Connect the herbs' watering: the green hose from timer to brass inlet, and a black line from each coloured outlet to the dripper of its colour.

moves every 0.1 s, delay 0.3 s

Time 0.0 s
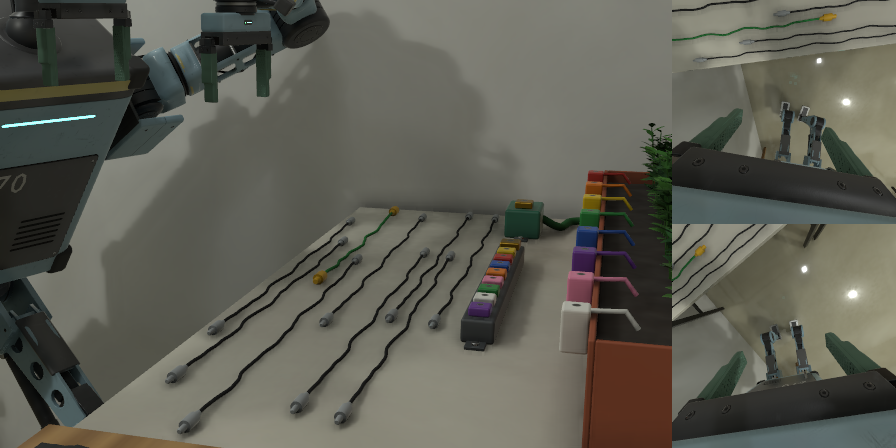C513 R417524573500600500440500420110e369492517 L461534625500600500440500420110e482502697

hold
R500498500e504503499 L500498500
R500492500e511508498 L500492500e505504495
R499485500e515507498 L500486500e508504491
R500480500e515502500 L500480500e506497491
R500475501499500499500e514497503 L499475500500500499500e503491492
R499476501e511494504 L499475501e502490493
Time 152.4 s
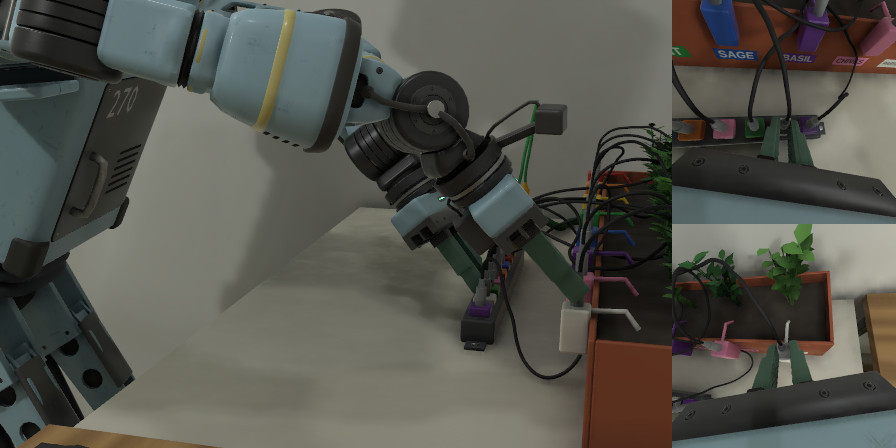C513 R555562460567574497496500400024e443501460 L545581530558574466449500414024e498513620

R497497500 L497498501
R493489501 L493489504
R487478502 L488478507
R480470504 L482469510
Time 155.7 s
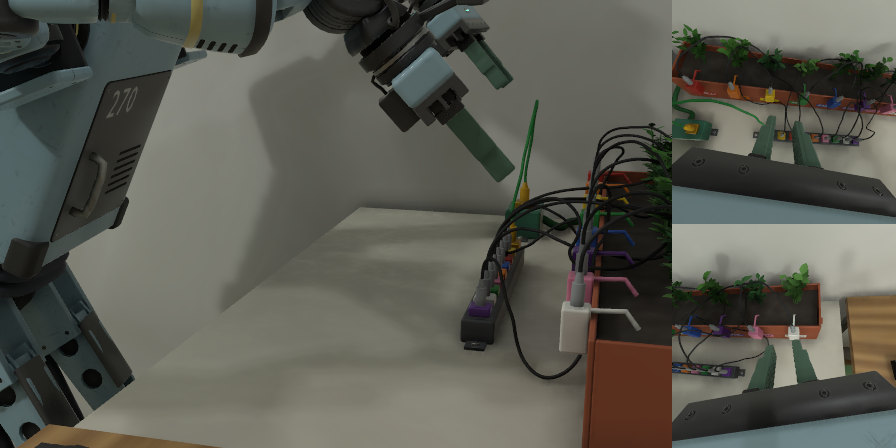C513 R538535465567574497496500400024e425494454 L564524600562574474461500408024e499479686

L534497541501493500500
L536496540500492499500
L537500540500490500500e502504500
L537507538500489500500e504504494
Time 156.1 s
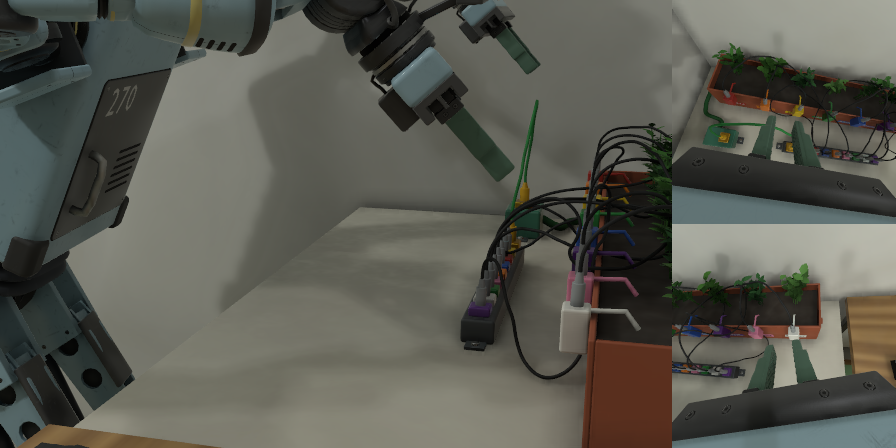C513 R538536465567575497496500400024e425493454 L579521619564575480470500405024e497481692

L535517534500486500500
L530529531500485500500
L521540522500491499500
L514548516501496499500
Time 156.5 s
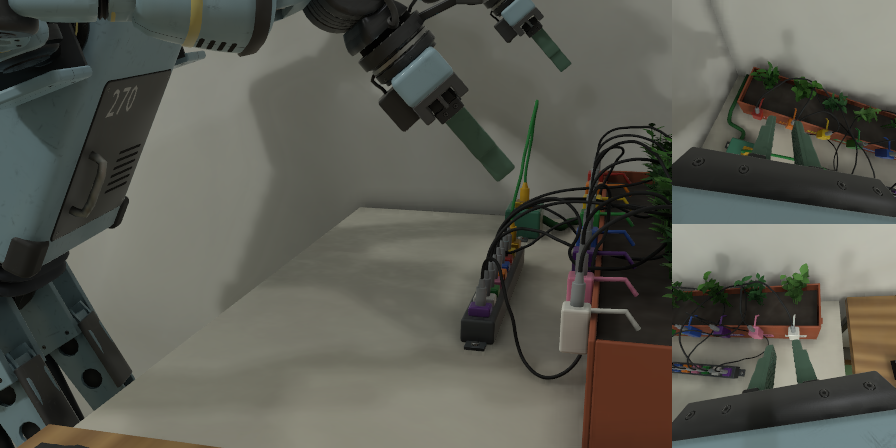C513 R538536465567575497496500400024e425493454 L595524636566575491487500401024e499484690

L510551511e505522496
L510550507e505521493
L511545504
L512537501
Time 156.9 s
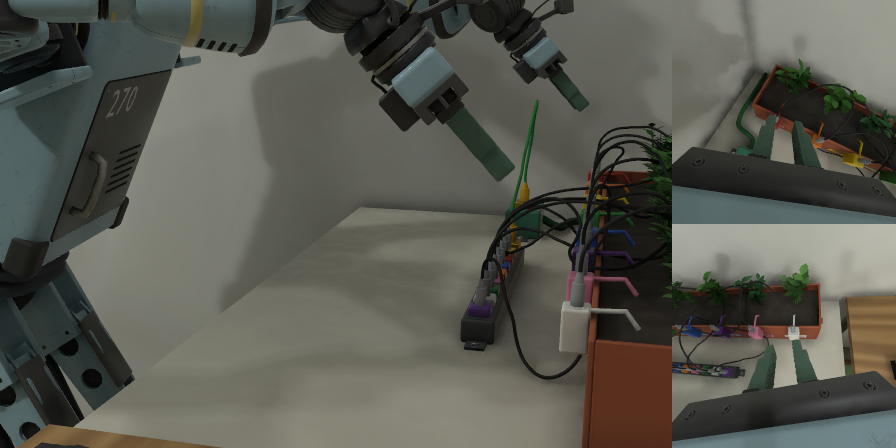C513 R538536465567575497496500400024e425493454 L602544644567575498496500400024e502494688

L512525500
L509514499
L505506500
L502502500
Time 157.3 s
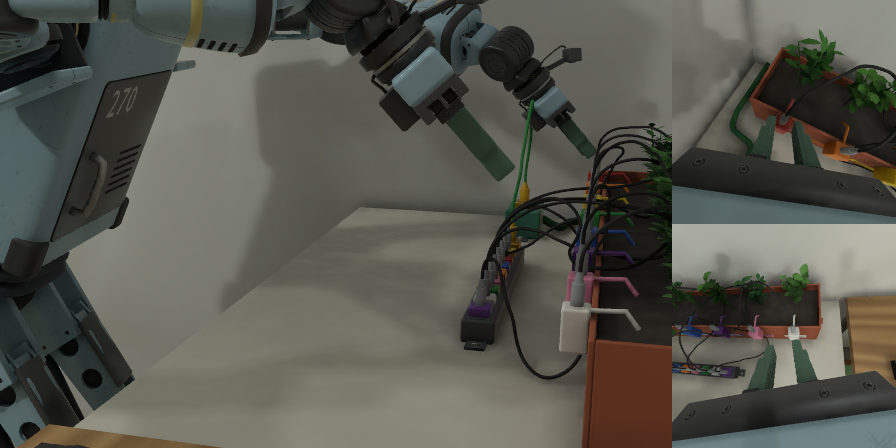C513 R538536465567575497496500400024e425493454 L608561645567574498496500400024e504503682

L501501500
hold
hold
L500500500500500500476
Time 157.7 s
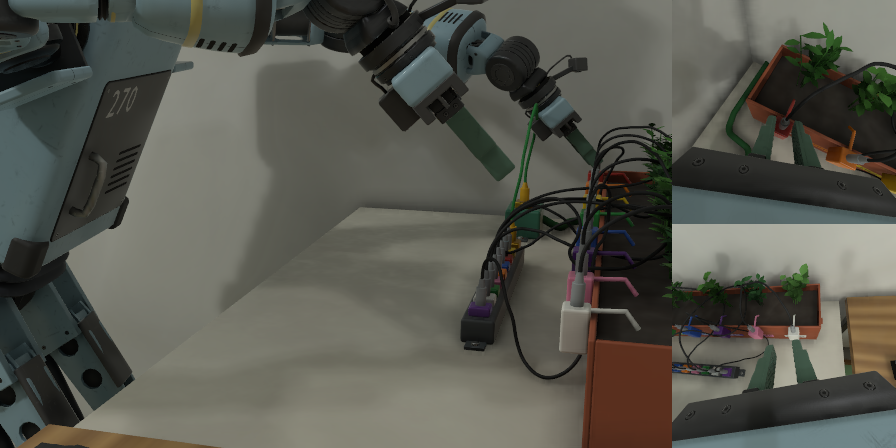C513 R538536465567575497496500400024e425493454 L609562645567574498496500400024e505505680

hold
hold
hold
hold
hold
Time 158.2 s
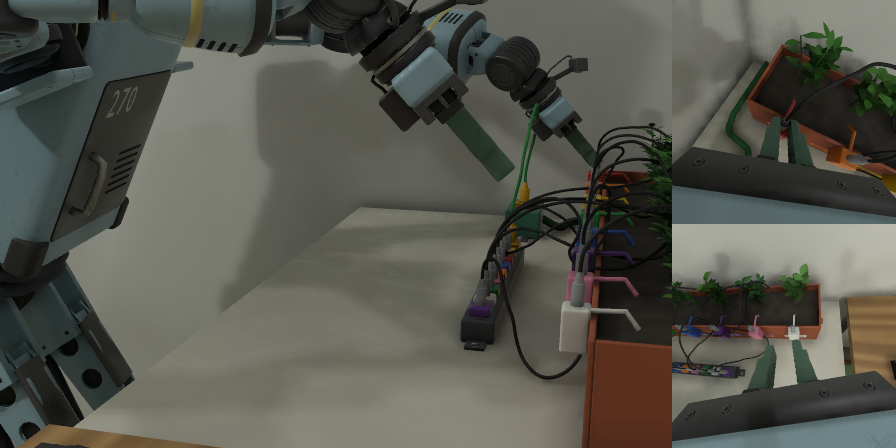C513 R538536465567575497496500400024e425493454 L609562645567574498496500400010e505505680

L500503500
L500506500500501500500
L500510500500508500500
L500513500500515501500
L500516500500518502500
L500518500501516502500
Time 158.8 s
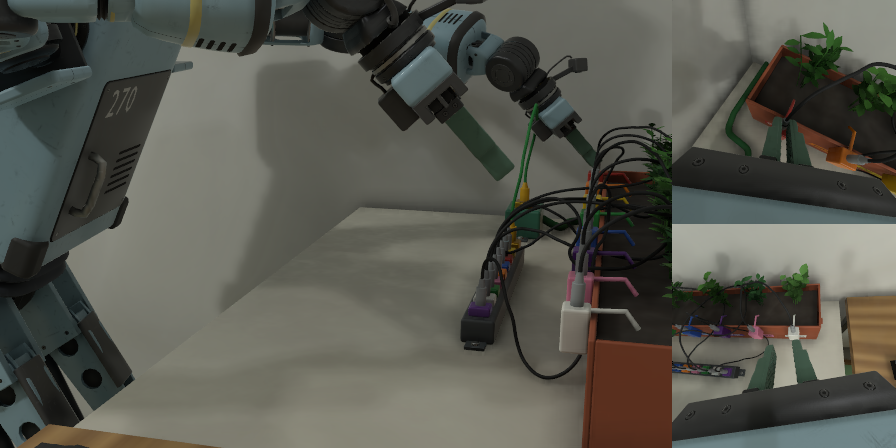C513 R538535465567574497496500400024e425493454 L609562645567574496494500400008e505506681

L500519500501503502500
L500520500501490503500e504499489
L500520500501483503500
L500520500501484503500
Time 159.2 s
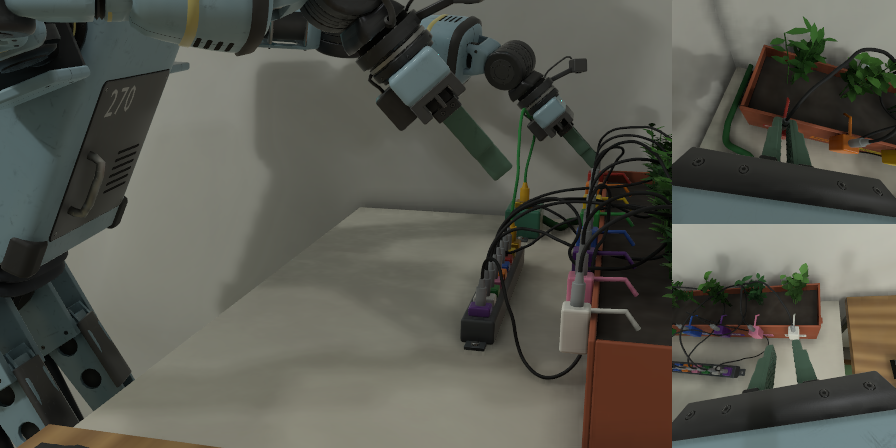C513 R537535465567574497496500400024e425493454 L609563645566573481473500404008e503508684

L500520500500497504500
L500520500500511504500
L500520500501518504500
L501520500501516504500
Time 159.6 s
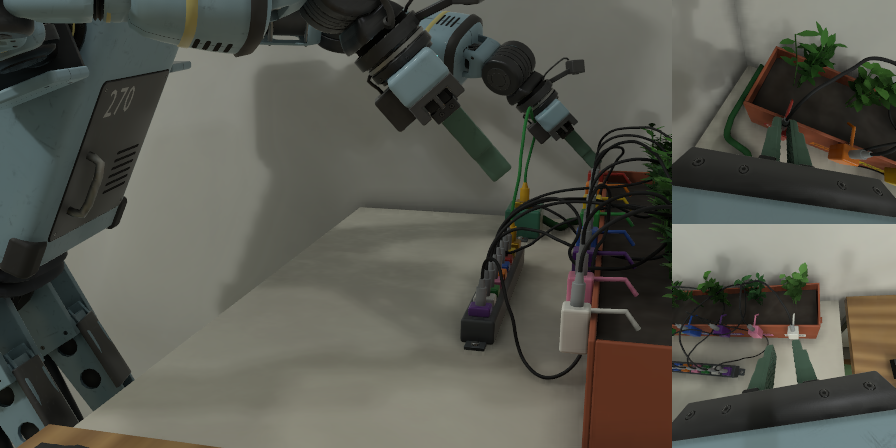C513 R537536465567574497496500400024e425494454 L609563645569572495492500400010e504505682

L501520500501503504500
L500520500502490504500
L500520500501483504500
L500519500500483503500e505498483
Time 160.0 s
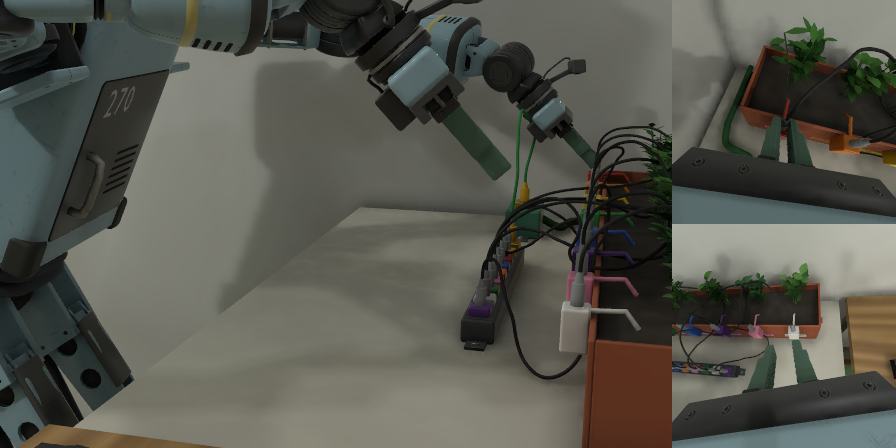C513 R537535465567574497496500400024e425494454 L609563645567572481473499404011e504508684

L500514500500489503500
L500508500500496504500
L500503500
L499499500
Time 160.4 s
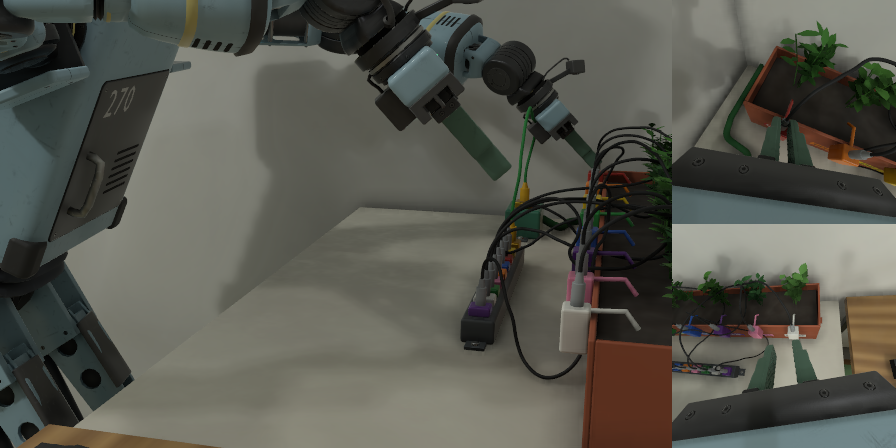C513 R537535465567574497496500400024e425493454 L609563645569572496494500400011e505504680

L499498500
hold
hold
hold
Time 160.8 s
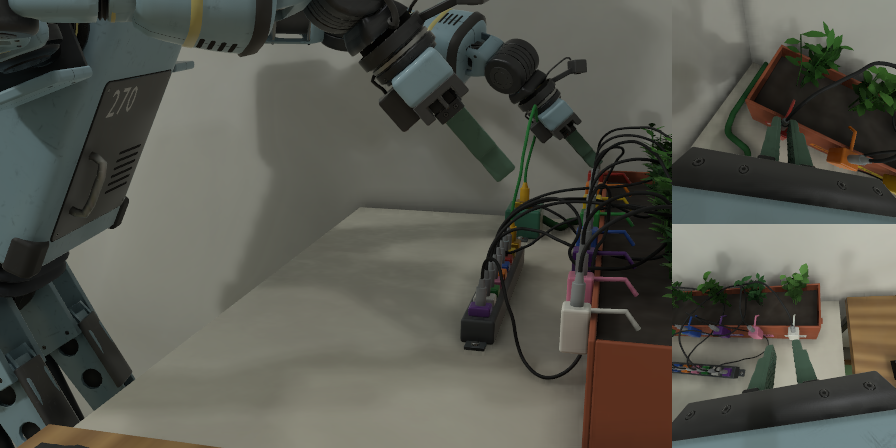C513 R538536465567575497496500400024e425493454 L609563645567574497496500400011e505504680

L499498500500500500513
hold
hold
hold
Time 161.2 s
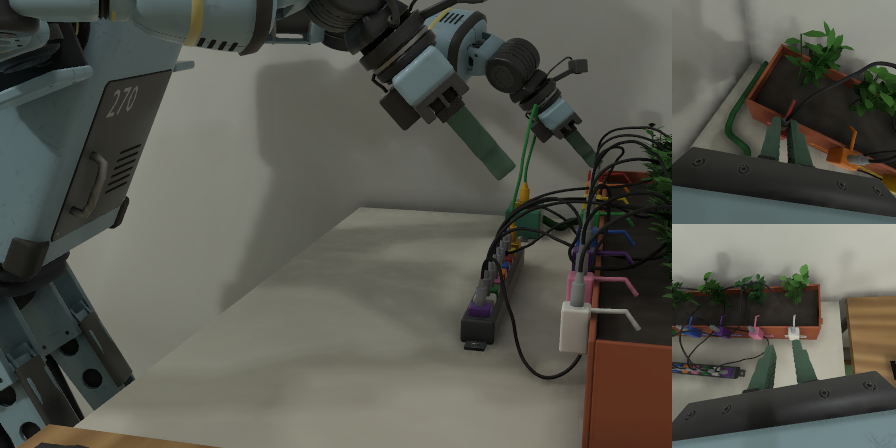C513 R538535465567574497496500400024e425493454 L609563645567574497496500400012e505504680

L501501500
L502494500
L503485499
L504474498
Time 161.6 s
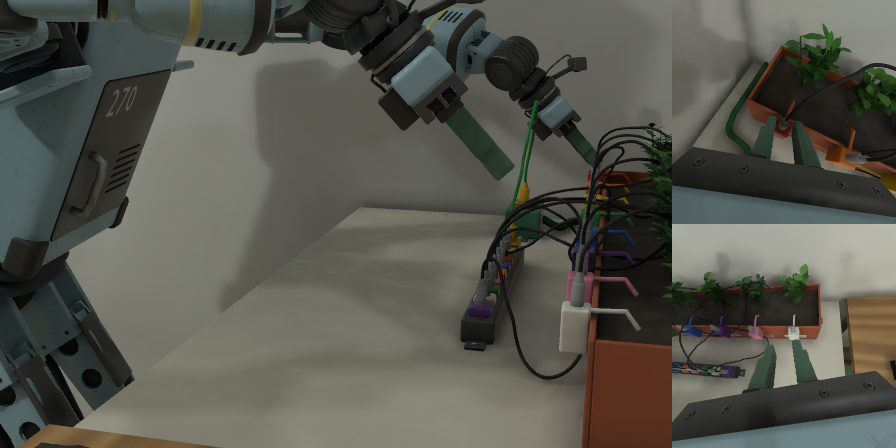C513 R538535465567574497496500400024e425493454 L609562645567574497496500400024e505503680

L503467497
L500458496
L496454495e498475502
L487454493e494471509
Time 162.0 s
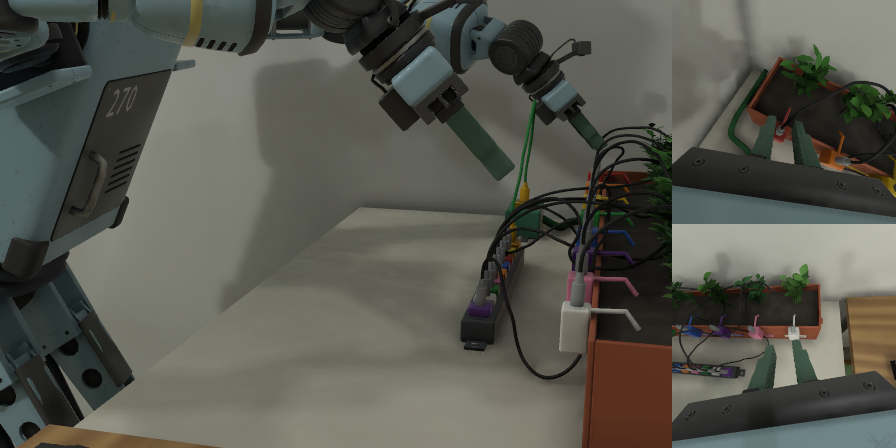C513 R538535465567574497496500400024e425493454 L611551644567574497496500400024e505499680

L478458491e491472515
L469465490e488476521
L464475489e488478521
L469485491
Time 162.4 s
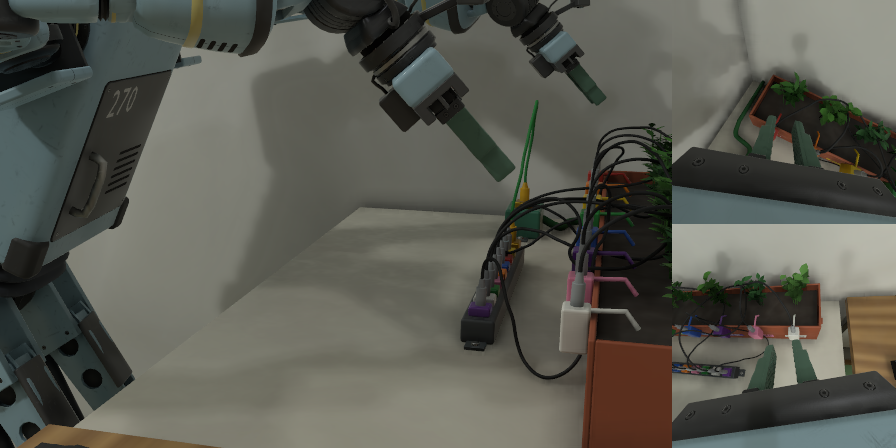C513 R538535465567574497496500400024e425493454 L605531641567574497496500400024e502487684

L478492494
L489499497
hold
hold
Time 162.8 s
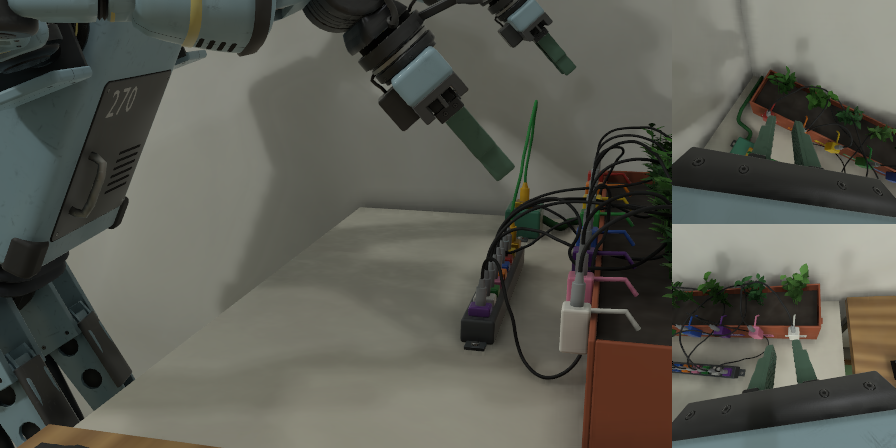C513 R538535465567574497496500400024e425493454 L592523637567574497496500400024e498480691

hold
hold
hold
hold
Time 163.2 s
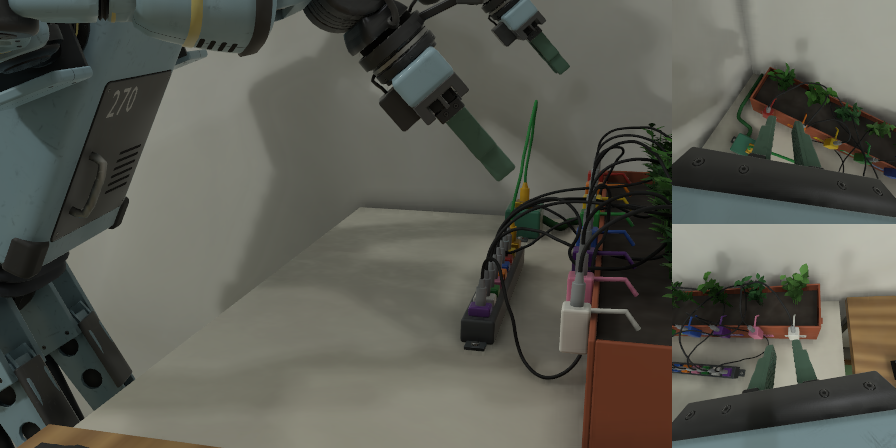C513 R538536465567575497496500400024e425493454 L591523637567574497496500400024e497480692

hold
hold
hold
hold
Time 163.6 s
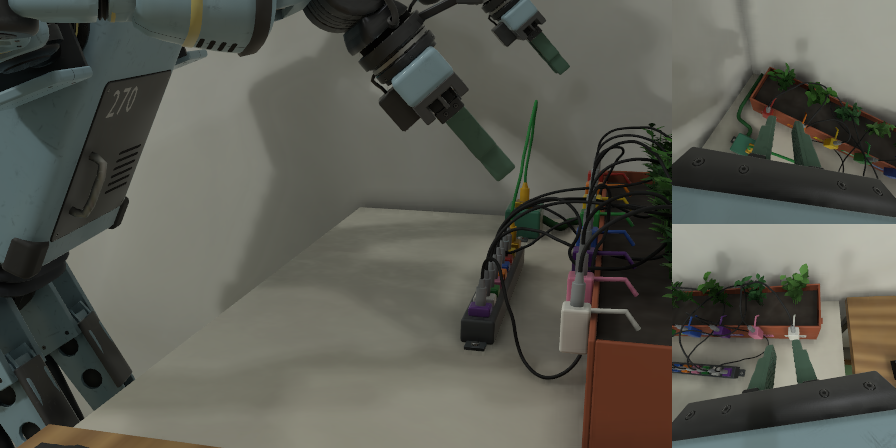C513 R538536465567575497496500400024e425493454 L591523637567574497496500400024e498480691

done
